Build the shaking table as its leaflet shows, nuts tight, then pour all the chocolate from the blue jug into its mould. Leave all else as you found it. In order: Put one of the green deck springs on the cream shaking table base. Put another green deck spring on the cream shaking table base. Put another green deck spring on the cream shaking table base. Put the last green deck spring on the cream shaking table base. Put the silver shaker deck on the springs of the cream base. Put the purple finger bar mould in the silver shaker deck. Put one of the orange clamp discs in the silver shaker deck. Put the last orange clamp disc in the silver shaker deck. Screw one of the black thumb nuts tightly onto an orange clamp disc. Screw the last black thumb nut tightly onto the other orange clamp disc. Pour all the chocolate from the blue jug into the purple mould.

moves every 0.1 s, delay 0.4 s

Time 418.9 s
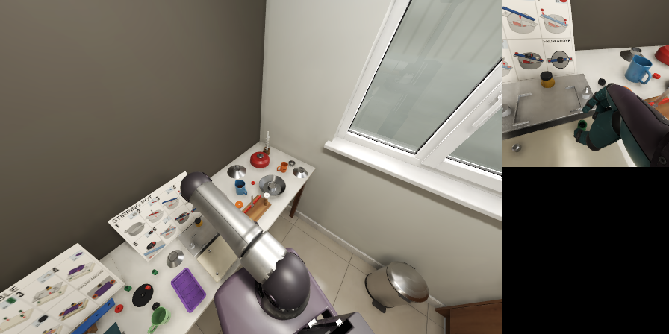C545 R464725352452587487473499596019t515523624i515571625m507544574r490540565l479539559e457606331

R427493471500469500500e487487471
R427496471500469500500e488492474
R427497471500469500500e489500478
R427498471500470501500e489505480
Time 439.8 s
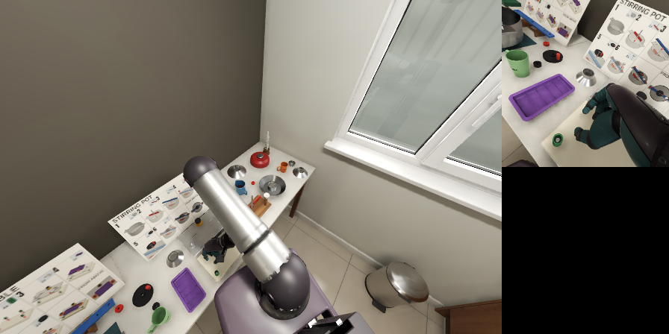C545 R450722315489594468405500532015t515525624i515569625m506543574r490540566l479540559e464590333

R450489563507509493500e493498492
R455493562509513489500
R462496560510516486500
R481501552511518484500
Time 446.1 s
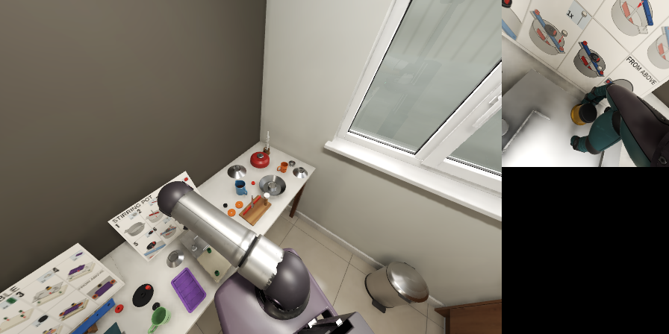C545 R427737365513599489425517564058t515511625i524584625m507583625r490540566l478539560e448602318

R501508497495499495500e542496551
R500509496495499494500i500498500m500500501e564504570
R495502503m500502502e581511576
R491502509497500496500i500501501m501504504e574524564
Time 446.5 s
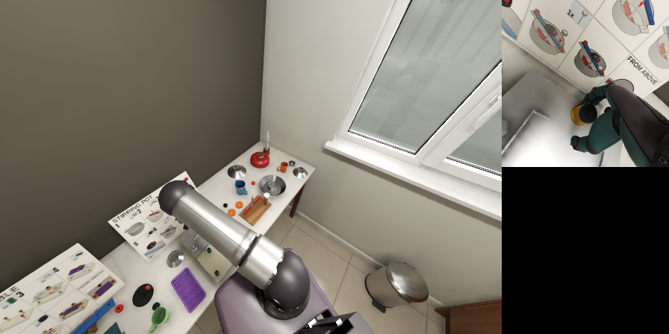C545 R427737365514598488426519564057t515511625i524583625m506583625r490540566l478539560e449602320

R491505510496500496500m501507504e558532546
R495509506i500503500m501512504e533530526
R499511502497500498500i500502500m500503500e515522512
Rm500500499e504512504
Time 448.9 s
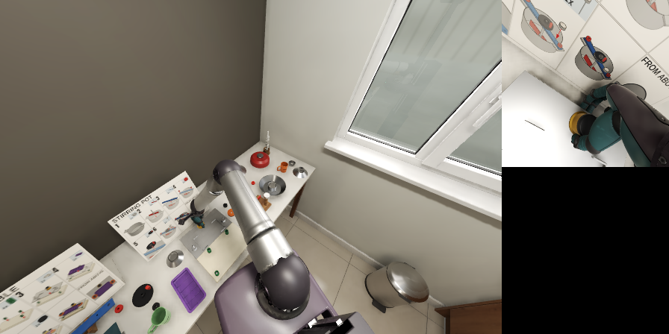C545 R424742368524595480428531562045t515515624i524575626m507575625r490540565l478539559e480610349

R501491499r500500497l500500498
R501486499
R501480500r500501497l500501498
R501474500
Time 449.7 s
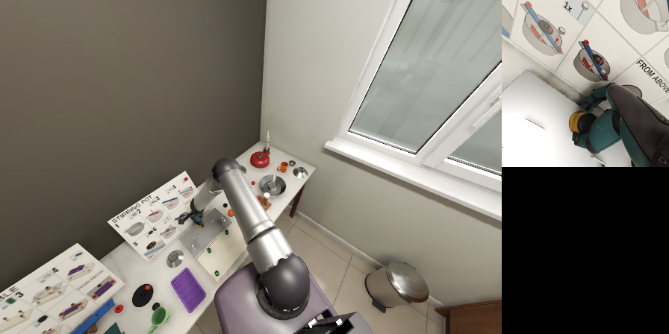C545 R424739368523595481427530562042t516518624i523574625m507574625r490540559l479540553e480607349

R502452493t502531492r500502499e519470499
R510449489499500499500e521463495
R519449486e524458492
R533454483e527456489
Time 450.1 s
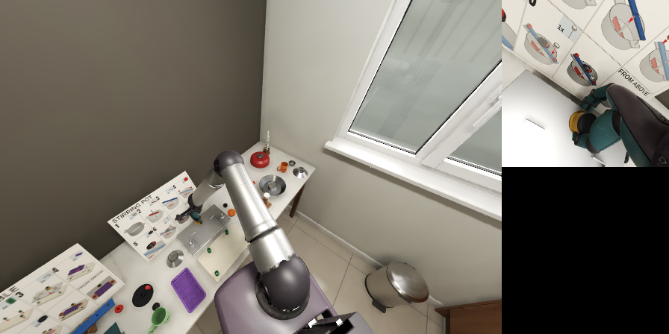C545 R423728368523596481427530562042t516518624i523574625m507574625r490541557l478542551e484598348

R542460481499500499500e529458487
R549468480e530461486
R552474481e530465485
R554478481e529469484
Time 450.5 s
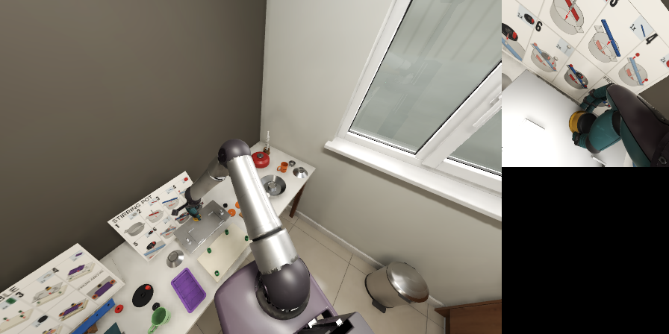C545 R426712365522596481427529562042t516518624i523574625m507574625r490543556l478542551e490584346

R555481481498500498500e529472484
R556484480e528476484
R557487480498501497500e527480485
R557492479497501496500e526483487
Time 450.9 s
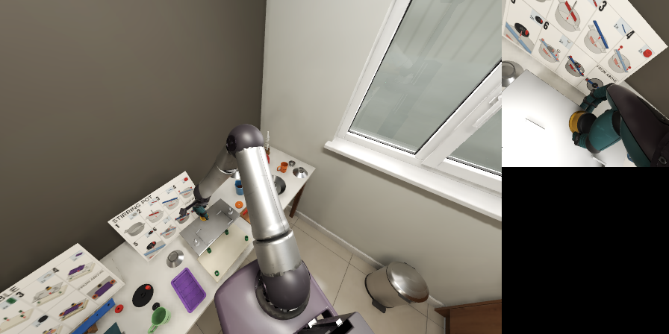C545 R441700359522596481427529562042t515518624i523574625m507574625r490543556l478542551e498568339

R557496480497501495500e525489491
R557503480495501494500e522496497
R555510481495501493500e517501503
R553519481493502492500e508509510
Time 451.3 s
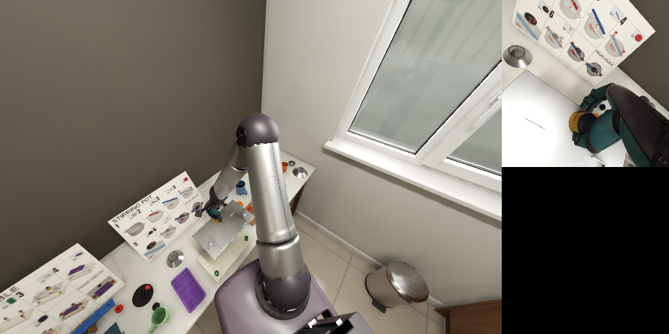C545 R462694352523595480428530562042t515518624i523574625m507574625r490543556l478542551e507555330

R550525483493502491500e506516517
R547526484493502491500e515520522
R544522485494502492500e529520523
R538518487e547521523
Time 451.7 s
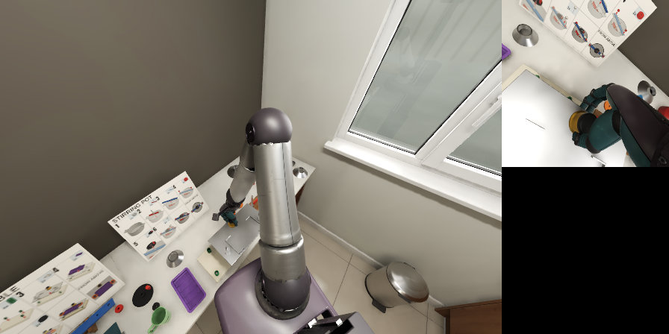C545 R479694346527593477430536562042t515518624i523574625m507574625r490543556l478542551e511553328

R531516488e554523521
R520517491e546526519
R511518494e529526517
R503514496498500499500e510519512
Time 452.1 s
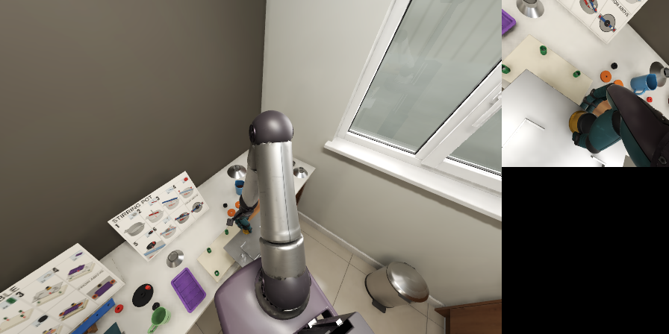C545 R498703341535588469435547560042t515518624i523574625m507574625r490543556l478542551e519559335

Re498509506
Re491501501
Re489498499
Re489498499
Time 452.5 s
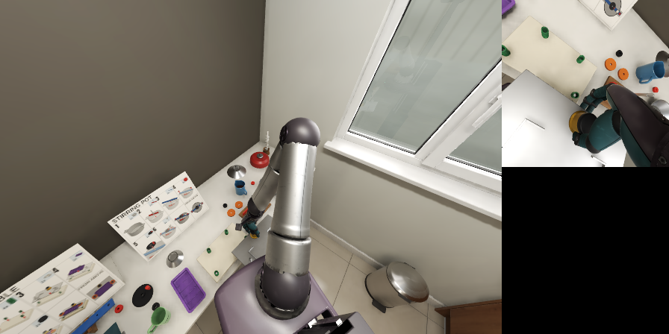C545 R504709339535588468436548560042t515518624i523574625m507574625r490543556l478542551e535568341

Re488498500
R500498497499500498500e488498500
Re489498500
Re489498499
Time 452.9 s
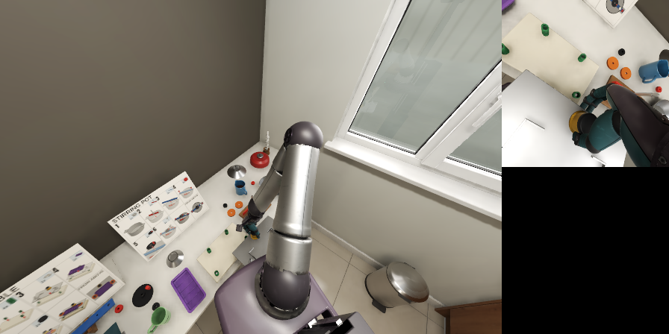C545 R504710339535588467436548560042t515518624i523574625m507574625r490543556l478542551e536569342

Re489498499
Re489498499
Re490498500
Re490498500
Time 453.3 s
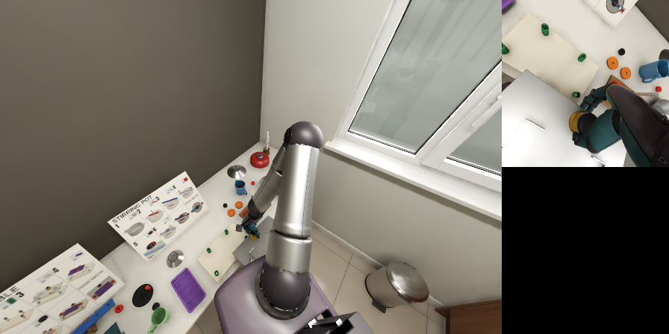C545 R504710339536588467436548560042t515518624i523574625m507574625r490543556l478542551e535569342

R499499498e490499501
R490500498500499500500e491503503
R479502498501499501500e492508507
R468503498502499502500e491514510
R461504499502498503500e488517512
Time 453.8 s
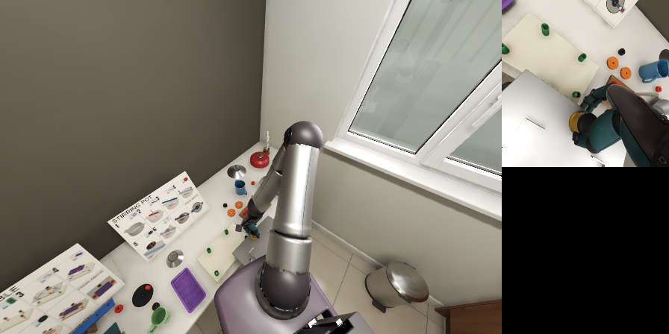C545 R504710339536587467436548560042t515518624i523574625m507574625r490543556l478542551e535569342

R457504500502498504500e487518513
R455504500503498504500e483519514
R455503500503498504500e481519513
R455503499503498504500e479519512
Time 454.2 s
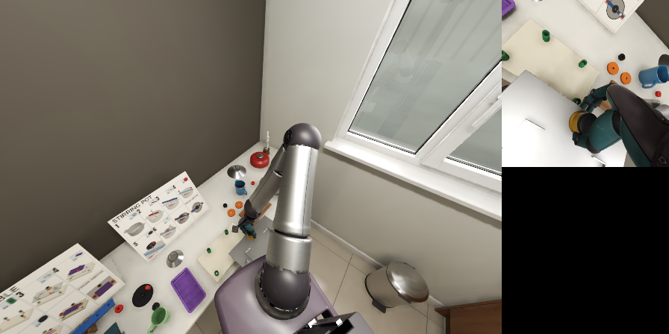C545 R498711339535589470435546560042t515518624i523574625m507574625r490543556l478542551e535572344

R456503500503499504500e478519511
R456504500503499504500e475518510
R456503501503498504500e474518509
R457504500502498504500e474518508
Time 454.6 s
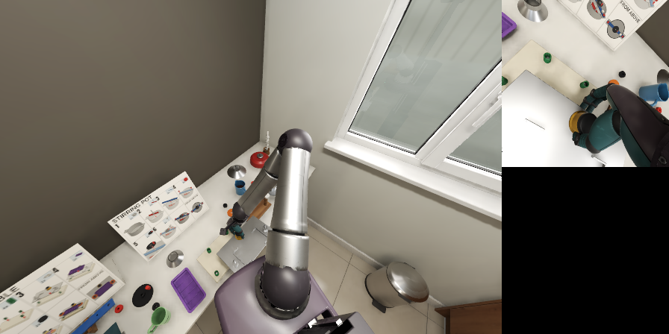C545 R480714340530592475431539561042t515518624i523574625m507574625r490543556l478542551e531582350

R463508500502498503500e476521508
R471513499502499502500e480524508
R483517499501499501500e486524507
R492517499e490520505
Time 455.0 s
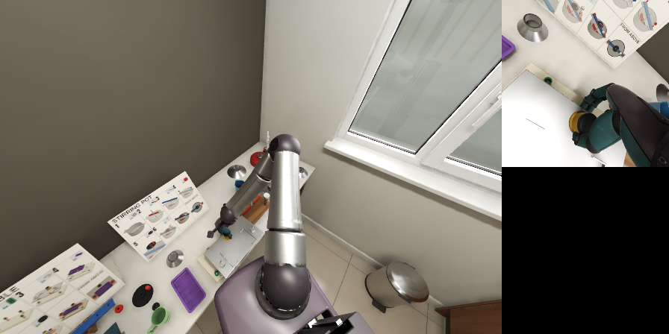C545 R467716341525594479428533561042t515518624i523574625m507574625r490543556l478542551e526587353

R498511500e492512502
Re494503500
R501499499e495498499
Re494496498
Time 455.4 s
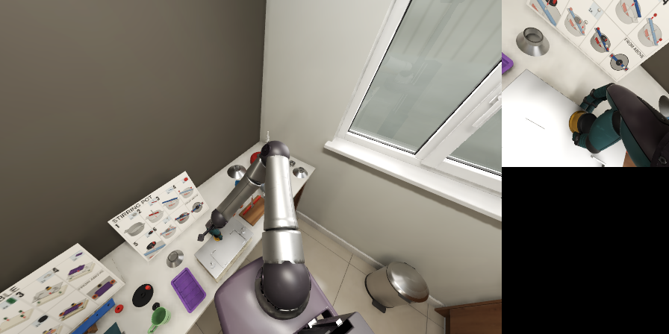C545 R455721341522596483425528561042t515518624i523574625m507574625r490543556l478542551e521596357

Re494496498
Re495496498
Re496496499
Re496496499
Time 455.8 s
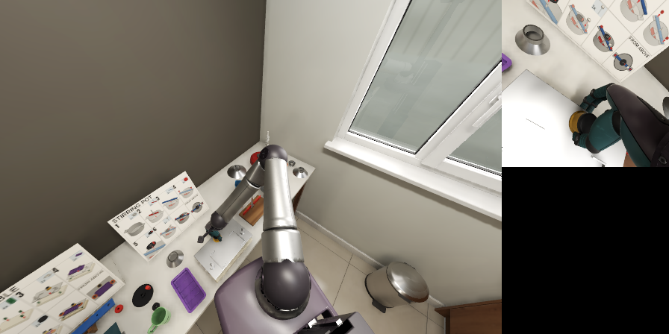C545 R454724341521596483425527560042t515518624i523574625m507574625r490543556l478542551e520600358

Re493495498
R501499499e495498499
R501502499500500500500e497501500
R501504499e496506500
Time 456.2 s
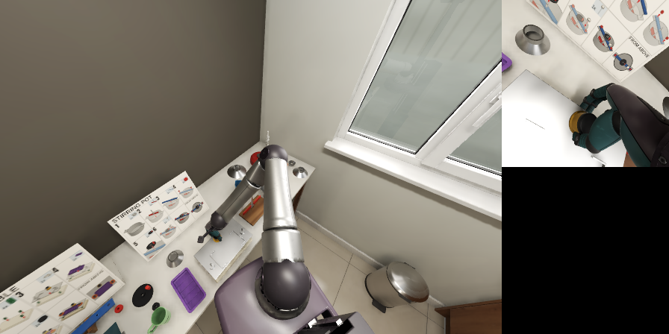C545 R455724341521596483425527560042t515518624i523574625m507574625r490543556l478542551e520601358

R501506500500501499500e496506501
R501506499e495505501
R501506499e495504501
R501506499e493505500
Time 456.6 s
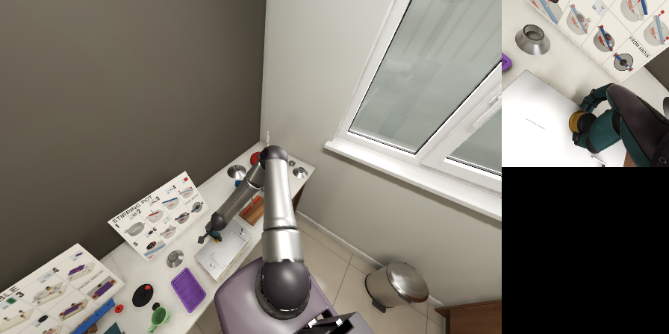C545 R454725341521596483425526561042t515518624i523574625m507574625r490543556l478542551e521601358

R501507499e493505500
R501505499e494501500
Re496498500
Re496497500
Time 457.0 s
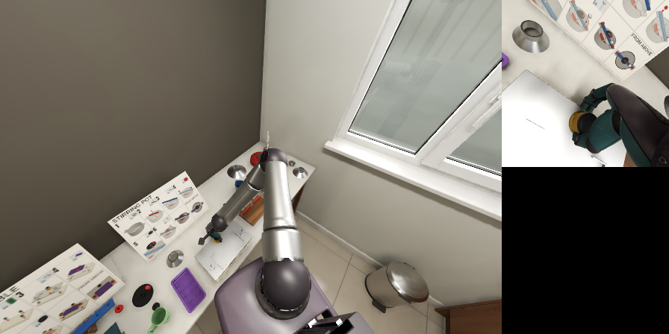C545 R454729341521597484426526561042t515518624i523574625m507574625r490543556l478542551e521606359

Re497498500
Re497497500
Re498498500
Re498498500
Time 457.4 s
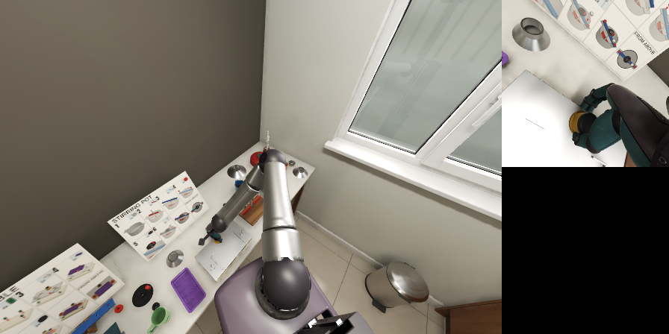C545 R454730341521596484426527561041t515518624i523574625m507574625r490543556l478542551e520607359

Re498498500
R501499499500500500500t500516497i500490498m499491497
Rt499500500i500499500m500499500
Rt500498500i500502500m500502500
Rt500496500i499504500m500504500
hold
Rt500498500
Rt500501500i500501500r500499502l500499501
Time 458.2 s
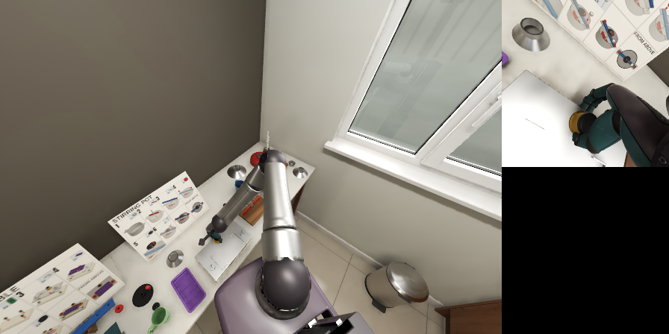C545 R454730341521597484425526561043t515517624i524574626m506574625r490543556l478542551e520607359

R500500500r500498506l501498505
Ri501500500r500499504l500499504
Rr500497504l500499503
Rt500501500r500498504l501498503
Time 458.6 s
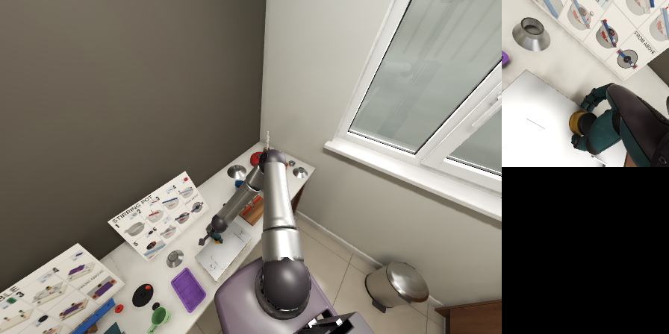C545 R454730341521596484426527561050t515513624i523578626m507578625r490543556l478542551e520607359

R501499499
R501493499
R501484499500500501500r500501501l500500501
R501473499r500501501l500501501
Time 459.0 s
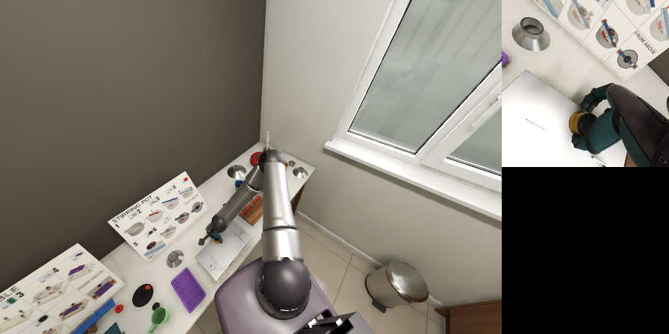C545 R454730341521596483426527561049t515514624i524578626m507578625r490540562l478539556e520607359

R501467499
R501465499l500501501
R501467499r500500501
R501474499l500500501
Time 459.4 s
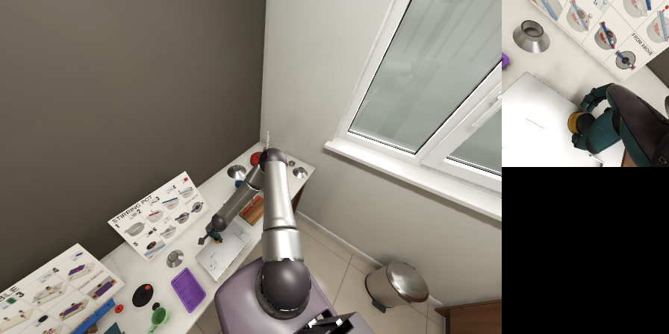C545 R454726341520597483425526561049t515515624i524578626m507578625r490540565l479538558e521603358

R501484499
hold
hold
hold
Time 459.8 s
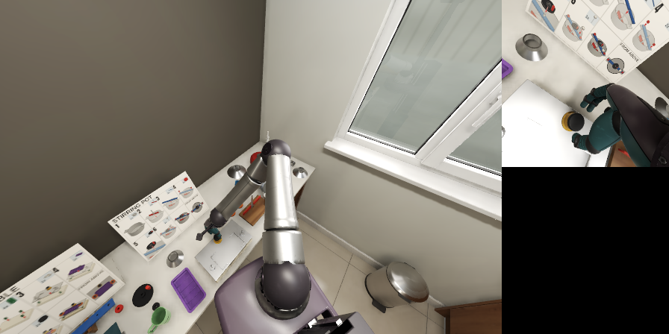C545 R454715341520597484425526561048t515515624i524578626m507578625r490540565l479539559e522593356

R494500492500494500500t500506500i500494500m500494500
R487500484500487501500t500512500i500488500m500488500
R477500473500479502500i500488500m500488500
R469500464500472503500t500508500i500494500m500495500
R463500457499466503500t500502500i500497500m500497500
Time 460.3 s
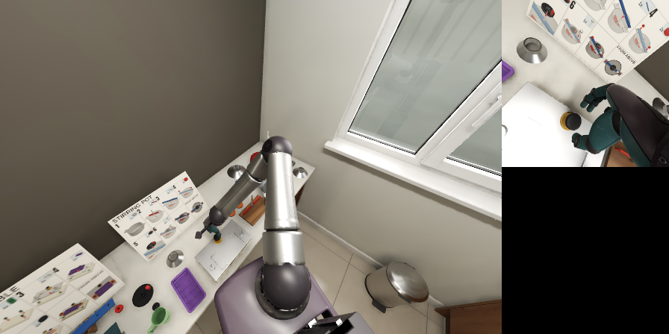C545 R454713341520597483425526561048t515515624i524578626m507578625r490540566l479539559e522589354

R459500453499462503500t500499500m500499500e444492488
R457501451498461503500t500503499i499496499m500496499e434487480
R456503450498461503500t500502500i500499500m500499500e425483469
R459507453497463503500t500504499i500498499m500498499e421483459
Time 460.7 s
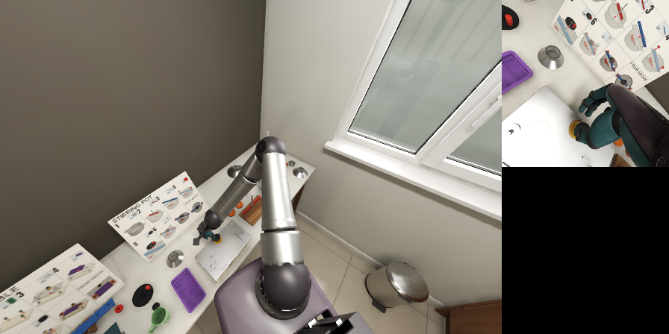C545 R446713332522597489411525539025t515527624i524566626m507567625r490540566l479539559e511590354

R462511456497465502500t500507499i500497499m500497499r500500497l500501498
R462515457497466502500t500500501i500501500m500501500r500500501l501500500
R460521455497464502500m500502501r500500501l500500501
R460525454497463502500i500503501
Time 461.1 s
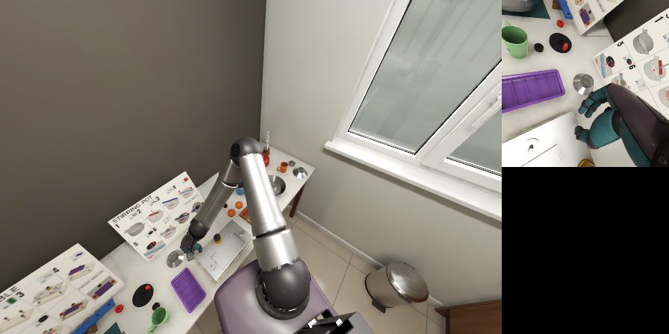C545 R433714318523597496403523500021t515528624i523564625m507564625r490540566l479539559e493586348

R464528456497465501500t500498500e443528440
R472528466498472501500e461533460
R484528479498483500500e476532480
R493523490499492500500
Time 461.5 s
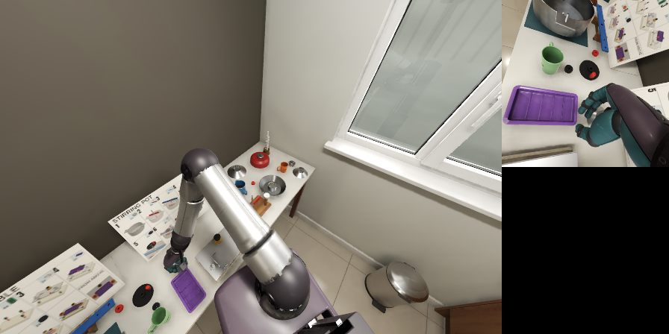C545 R419719303521598502411520459019t515530624i524564625m507564625r490540566l479539559e463582326

R498513496
R500505498500499501500
hold
hold
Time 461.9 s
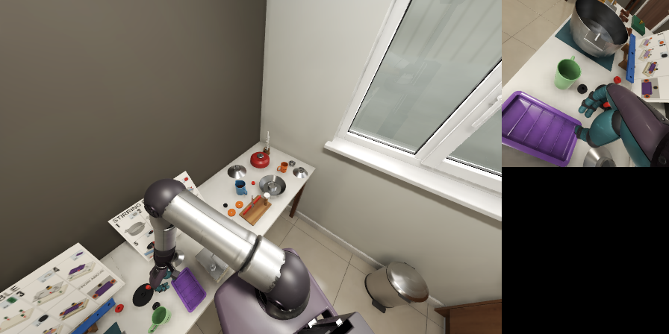C545 R407730291519598506432517429022t515528624i524565625m507565625r490540566l478539560e446594310

hold
R501509501
R501519503501501500500
R501525503
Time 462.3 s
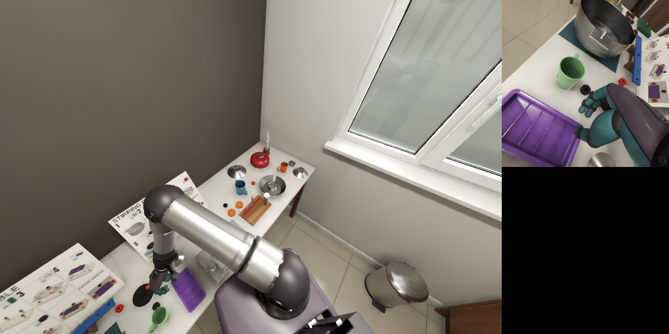C545 R407733290518598506433517428022t515528624i524565625m507565625r490540566l478539560e445596310

R501524502
R502520501500501500500
R502516500
R502510500
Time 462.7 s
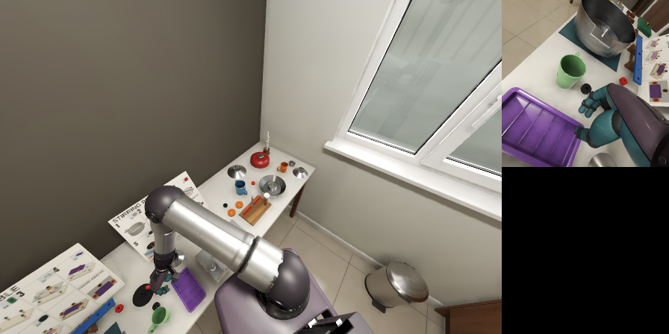C545 R407736291518598507433517428022t515528624i524565625m507565625r490540566l478539560e445598310

hold
hold
hold
Rt500505500i500495500m500496500
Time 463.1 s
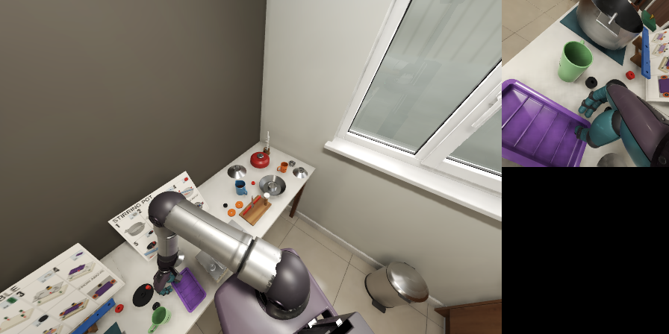C545 R407743291519598507432518429022t515528624i524565625m507565625r490540566l478539560e444605311

hold
Rt500505500i500494500m500496500
Rt500505500i500494500m500496501
Rt500504500i500494500m500496501
Rt500504500i500494500m500495500
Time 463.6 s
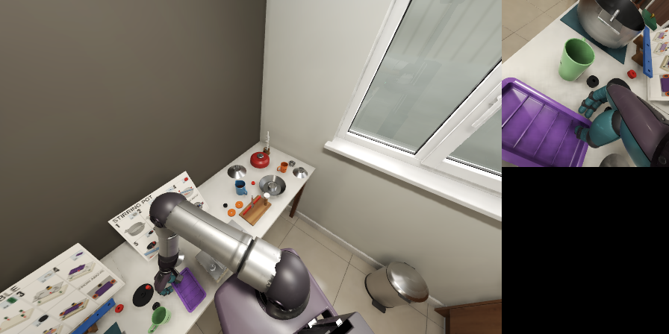C545 R407745291518598507432518429020t515529624i524564626m507564625r490540566l478539560e444607312

Rt499500500i500497500m500495500
Ri500499499m500494500
Rt500503499i499496499m500499500
Rt501509497i499495498m500500498r500500498l501500499
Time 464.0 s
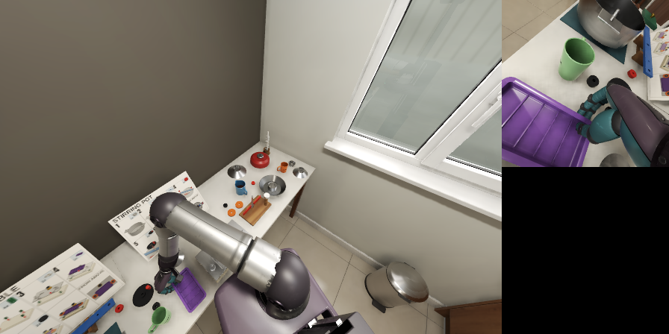C545 R407745291518598507432518429008t515535625i524557626m506558625r490540566l478539560e444607312

Rt501512496i499494498m499499498r500500497l501500497
Rt501511497i499494498
R501499502t501509498m500497499r500500497l501500497
R503499508i498493498r500500497l501500497
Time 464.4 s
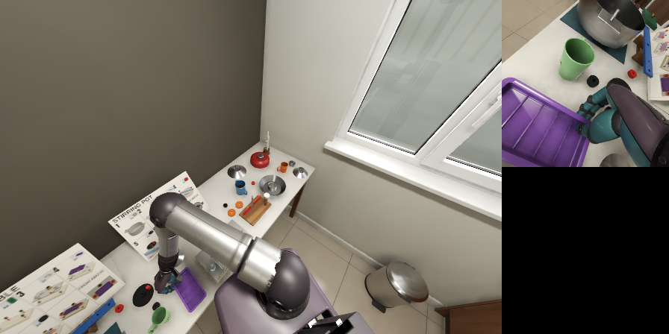C545 R407745291519598507432518429005t515534625i524555626m507554626r490540566l478539560e444607312

R504498512
R506498515r500500497l500500498
R505498512l500500498
R504499507r500501497l500500498
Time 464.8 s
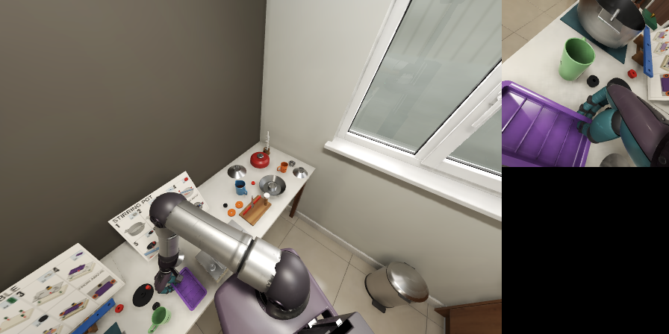C545 R407745292519598507432518429002t515537624i525555626m506554625r490540563l479539556e444607312

hold
Rr500501498l500501498
hold
hold
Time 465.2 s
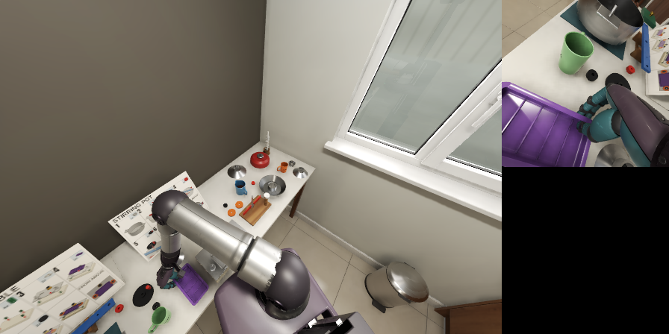C545 R408744296519598507432518429002t515537624i524555626m507554625r490540560l479539554e445606314

Rt501504499i499497499m500499499
Rt501500500i500499500m500499500r500500501l500499501
Rt500498500i500502500m500502500
Rt500496500i500504500m500504500
Rt500490500i501512500m500511500r500500502l500500502
R501499500i500511499m500510500
Rt500496500i499506499m499509500r499501504l500500504
Rm499503500r499500504
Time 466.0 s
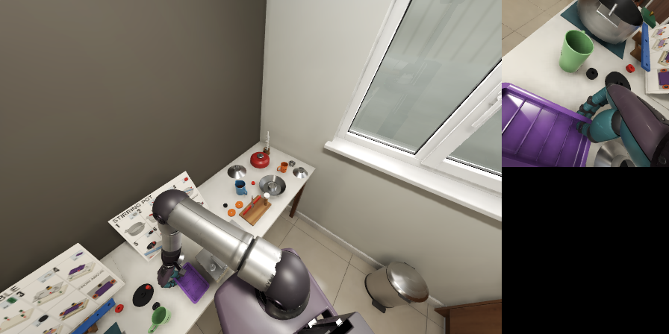C545 R408745296519598507432518429005t515535625i524556626m507555625r491541558l478539552e445606314

Rm499500500
Rm500499500r500500502l501500502
Rr500500502
Rr500500502l500500502
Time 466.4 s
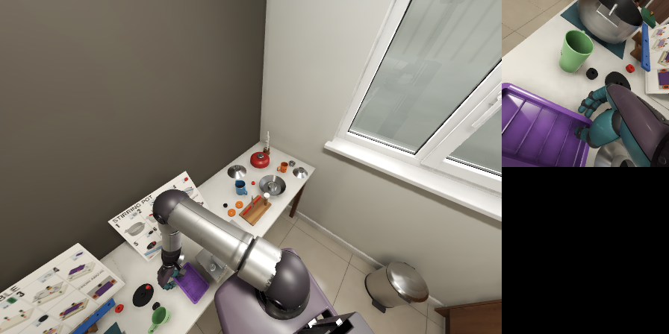C545 R408744297519598507432518429024t515527625i524566625m507566625r490541560l478539555e445606314

Rl500500502
Rr500499501
Rr500499501
hold
R501494499e503496504
R501485499e503488501
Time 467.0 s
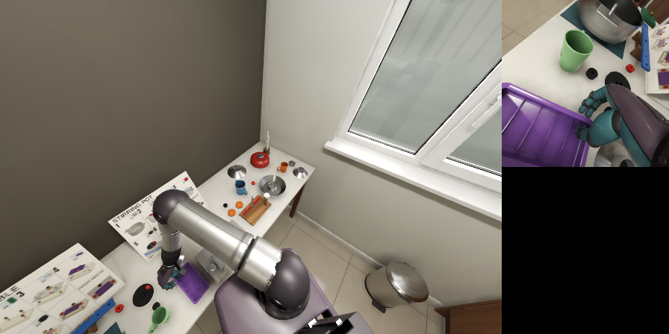C545 R408744297518598507432518429023t515528624i523566625m506566625r490540565l478539559e445606314

R505475495
R513468487
R522467479
R528469473
R527480475
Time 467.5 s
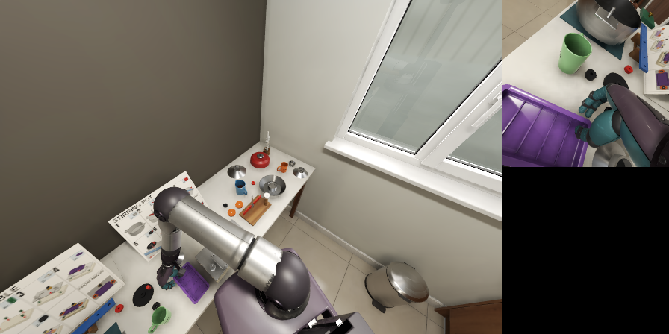C545 R408742296518598507432518429023t515528624i523566625m506566625r490540566l478539560e446605315

R519497481
R511508489
hold
hold
